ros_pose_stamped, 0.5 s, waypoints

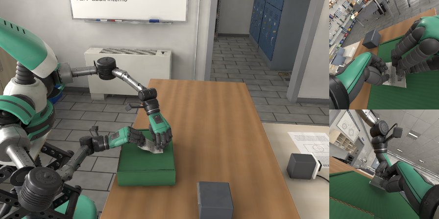R 524 -81 916, 82 20 -54, 56 -3 83, 0, tips 16 42 124, 21 54 125, 4 55 125, -12 49 121, -27 52 109. L 593 -83 890, 1 -1 -100, -45 89 -1, 13, tips 15 -33 124, 21 -60 125, 4 -60 125, -12 -61 121, -28 -63 109. Base. Camera 561 -1020 1597, 6 87 -49, 100 -6 1
right_pose: {position: {x: 0.5236, y: -0.0810, z: 0.9160}, orientation: {x: 0.597, y: 0.645, z: 0.398, w: 0.264}}
right_gripper: {position: 0.0000}
right_thumb: {thumb_x: 0.0158, thumb_y: 0.0417, thumb_z: 0.1236}
right_index: {index_x: 0.0212, index_y: 0.0544, index_z: 0.1249}
right_middle: {middle_x: 0.0038, middle_y: 0.0548, middle_z: 0.1253}
right_ring: {ring_x: -0.0122, ring_y: 0.0494, ring_z: 0.1215}
right_little: {little_x: -0.0274, little_y: 0.0516, little_z: 0.1095}
left_pose: {position: {x: 0.5928, y: -0.0832, z: 0.8895}, orientation: {x: -0.231, y: 0.973, z: -0.004, w: 0.005}}
left_gripper: {position: 0.0125}
left_thumb: {thumb_x: 0.0151, thumb_y: -0.0328, thumb_z: 0.1241}
left_index: {index_x: 0.0211, index_y: -0.0602, index_z: 0.1252}
left_middle: {middle_x: 0.0043, middle_y: -0.0604, middle_z: 0.1251}
left_ring: {ring_x: -0.0120, ring_y: -0.0615, ring_z: 0.1213}
left_little: {little_x: -0.0277, little_y: -0.0634, little_z: 0.1089}
base: {forward: 0.0000, left: 0.0000, turn_left: 0.000}

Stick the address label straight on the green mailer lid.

right_pose: {position: {x: 0.5260, y: -0.0807, z: 0.9175}, orientation: {x: 0.604, y: 0.648, z: 0.390, w: 0.253}}
right_gripper: {position: 0.0005}
right_thumb: {thumb_x: 0.0156, thumb_y: 0.0408, thumb_z: 0.1235}
right_index: {index_x: 0.0212, index_y: 0.0555, index_z: 0.1251}
right_middle: {middle_x: 0.0038, middle_y: 0.0558, middle_z: 0.1253}
right_ring: {ring_x: -0.0122, ring_y: 0.0504, ring_z: 0.1215}
right_little: {little_x: -0.0274, little_y: 0.0527, little_z: 0.1094}
left_pose: {position: {x: 0.5930, y: -0.0832, z: 0.8851}, orientation: {x: -0.231, y: 0.973, z: -0.003, w: 0.005}}
left_gripper: {position: 0.0119}
left_thumb: {thumb_x: 0.0151, thumb_y: -0.0339, thumb_z: 0.1251}
left_index: {index_x: 0.0211, index_y: -0.0606, index_z: 0.1253}
left_middle: {middle_x: 0.0043, middle_y: -0.0606, middle_z: 0.1252}
left_ring: {ring_x: -0.0120, ring_y: -0.0614, ring_z: 0.1213}
left_little: {little_x: -0.0277, little_y: -0.0633, little_z: 0.1089}
